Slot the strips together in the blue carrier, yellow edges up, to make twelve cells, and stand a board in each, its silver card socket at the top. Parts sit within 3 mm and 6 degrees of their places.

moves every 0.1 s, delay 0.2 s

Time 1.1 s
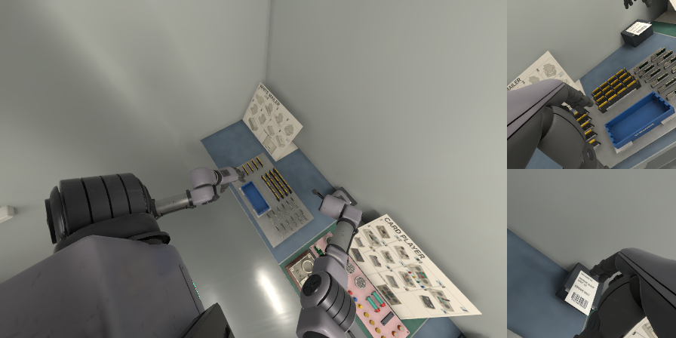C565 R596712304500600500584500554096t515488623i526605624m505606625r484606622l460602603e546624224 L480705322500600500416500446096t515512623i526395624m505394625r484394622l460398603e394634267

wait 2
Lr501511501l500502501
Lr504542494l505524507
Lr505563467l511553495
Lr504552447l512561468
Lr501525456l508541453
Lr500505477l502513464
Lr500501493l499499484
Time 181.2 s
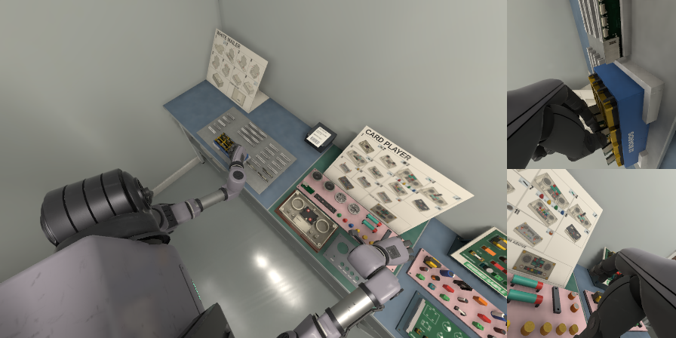C565 R623684258539592503588461526096t515488623i526605624m505606625r484606622l460602603e525652190 L472698368436537567428501431000t521462624i521447623m505464572r489467567l474468563e424653272

Lt502500501i499505500
Lt503500501i499507499
L499501500t504503500i500503499
Lt503504500i500500499
Lt501504498i501494500
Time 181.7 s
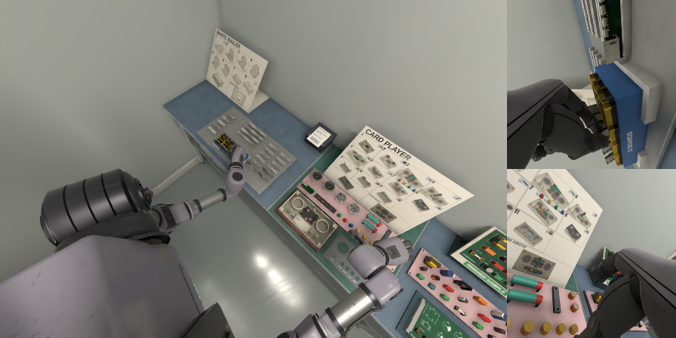C565 R623684258539592503588461526096t515488623i526605624m505606625r484606622l460602603e525652190 L472698367437537568428503431000t523465626i521448625m505464572r489467567l474468563e424653272

Lt498502499i501492501
Lt497499500i501492501
Li500496500
Lt499497500i500502500
hold
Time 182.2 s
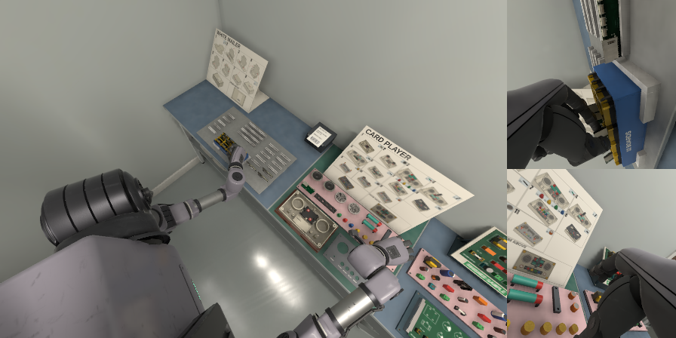C565 R623684258539592503588461526096t515488623i526605624m505606625r484606622l460602603e525652190 L471698367437537568428502431000t523468625i522440625m505464572r489467567l474468563e424652272

Li500504501
Lt500499500i500502500
hold
hold
hold
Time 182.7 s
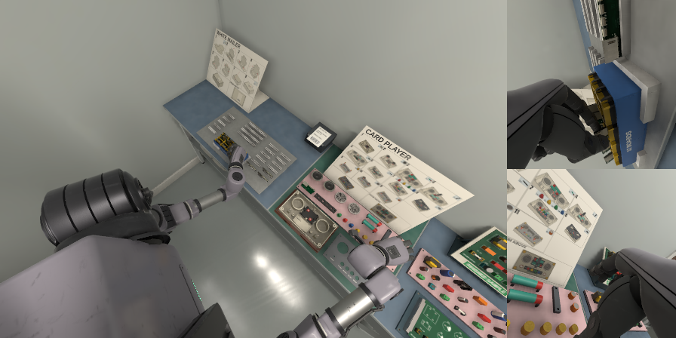C565 R623684258539592503588461526096t515488623i526605624m505606625r484606622l460602603e525652190 L471698367437537568428502431000t523465625i521444625m505464572r489467567l474468563e424653272

hold
L500499500
L500497500
L499495500
L499492499
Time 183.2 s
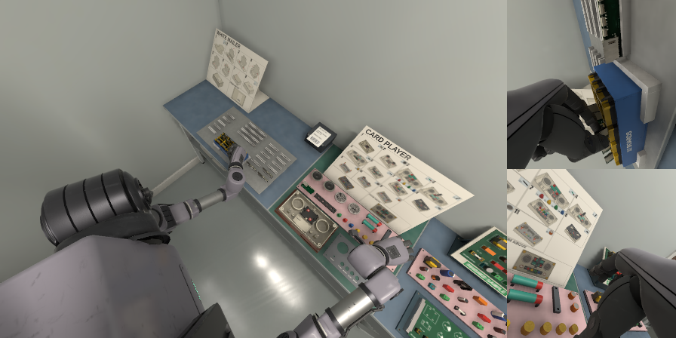C565 R623684258539592503588461526096t515488623i526605624m505606625r484606622l460602603e525652190 L471698367437537568428502431000t523465625i521444625m505464572r489467567l474468563e424652272

L499487499
L501484499499500499500
L504485498494500494500
L508488497488500488500
L513493496482500483500
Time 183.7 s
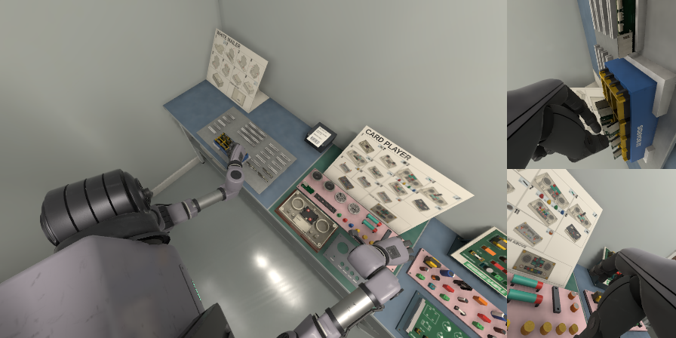C565 R623684258539592503588461526096t515488623i526605624m505606625r484606622l460602603e525652190 L471692367437539567428502431000t523465625i521444625m505464572r489467567l474468563e421652271

L516497495477500479500
L519501494474500476500
L520505493472500474500
L520510494471500473500
L519513494471500474500
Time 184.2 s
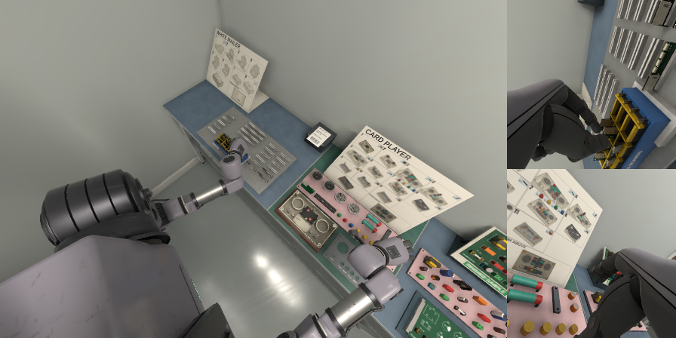C565 R623684258539592503588461526096t515488623i526605624m505606625r484606622l460602603e525652190 L480692364459579545428502430000t523465625i521444625m505464572r489467567l474468563e417650278

L516515495474500477500
L514517495478500480500
L510519497484500485500
L506520498489500490500
L503520499
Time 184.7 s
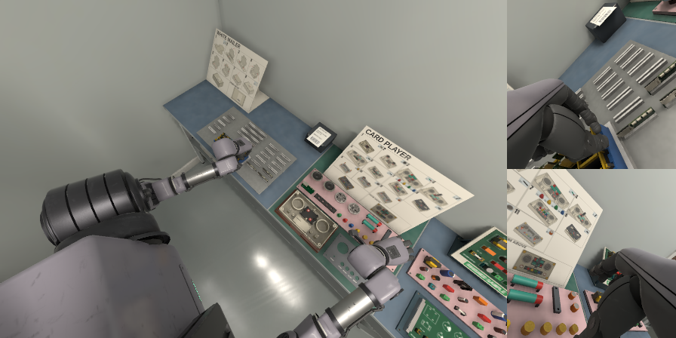C565 R623684258539592503588461526096t515488623i526605624m505606625r484606622l460602603e525652190 L490700359496600504429500430000t523465625i521444625m505464572r489467567l474468563e410643292

L501519500
L500514500500500499500
L500509500
L499504500
hold
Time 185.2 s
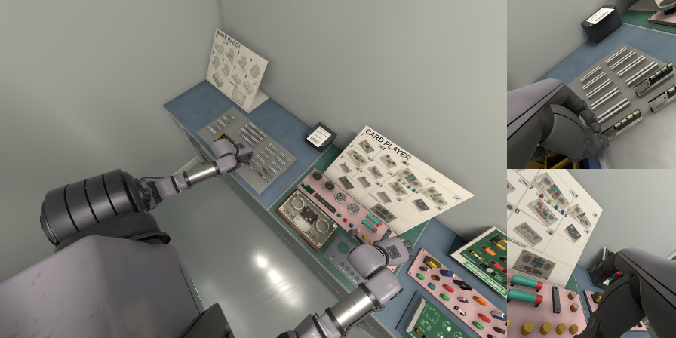C565 R623684258539592503588461526096t515488623i526605624m505606625r484606622l460602603e525652190 L491708359503600497428500430000t523465625i521444625m505464572r489467567l474468563e412644291

hold
Lt500497500i500504499
hold
hold
Lt500497499i500503499
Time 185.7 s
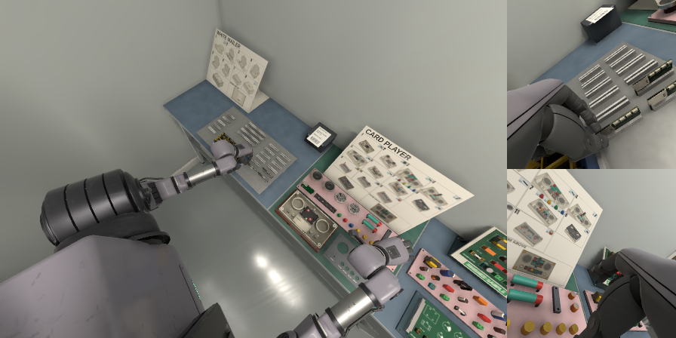C565 R623684258539592503588461526096t515488623i526605624m505606625r484606622l460602603e525652190 L491709359503600497428500430000t523464625i521446625m505464572r489467567l474468563e412644290

Lt500495499i500505499
Lt500494498i499506498
Lt499493498i499507498
Lt500492497i499508496
Li499507496
hold
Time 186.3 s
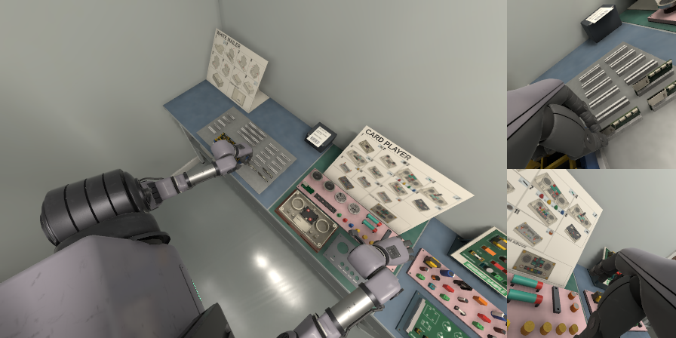C565 R623684258539592503588461526096t515488623i526605624m505606625r484606622l460602603e525652190 L491709359503600497428500430000t522463625i521447625m505464572r489467567l474468563e412644290

hold
hold
L500493500
L500485500501500501500
L501476500506501506500
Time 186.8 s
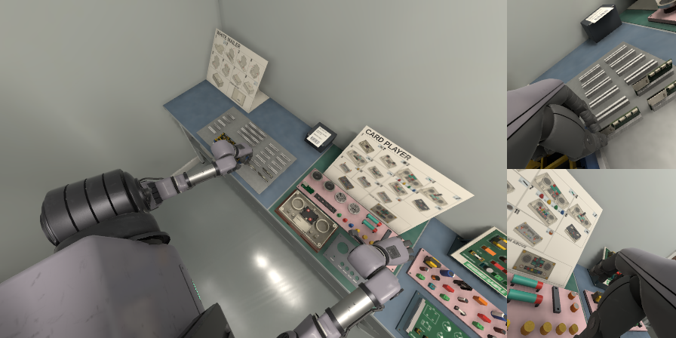C565 R623684258539592503588461526096t515488623i526605624m505606625r484606622l460602603e525652190 L491708359503600497428500430000t522462625i521447624m505464572r489467567l474468563e412644291

L502471500512501511500
L503467500518501517500
L502466500523501521500
L501467501527502525500
L500471502529502527500
